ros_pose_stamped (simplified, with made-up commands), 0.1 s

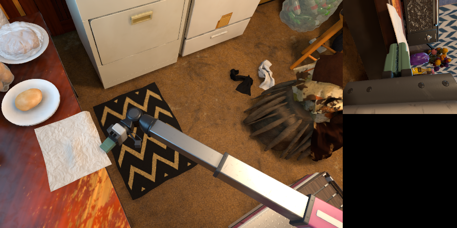R -774 899 760, -92 -40 1, 1 0 100, 2. Camera -736 585 1641, 29 34 -90, 87 -48 10
pose: {position: {x: -0.7742, y: 0.8989, z: 0.7604}, orientation: {x: 0.589, y: -0.386, z: -0.389, w: 0.593}}
gripper: {position: 0.0020}

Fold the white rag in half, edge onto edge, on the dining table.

pose: {position: {x: -0.7738, y: 0.8991, z: 0.7601}, orientation: {x: 0.590, y: -0.386, z: -0.389, w: 0.593}}
gripper: {position: 0.0003}
